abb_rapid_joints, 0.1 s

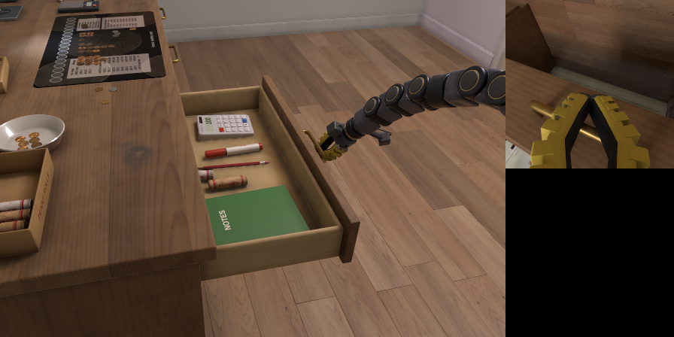R joints -12 17 20 17 9 10 -98, 598 -27 662, 56 27 -79, -79 47 -40, 0. Camera -6 536 1221, 68 -43 -60, -52 -85 2
MoveAbsJ [-12.1,16.6,19.9,16.6,8.9,10.5,-98.5], vmax, fine, tool0;
g_MoveTo 0.0;

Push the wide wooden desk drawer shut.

MoveAbsJ [-14.4,17.1,17.3,16.3,10.7,10.1,-93.4], vmax, fine, tool0;
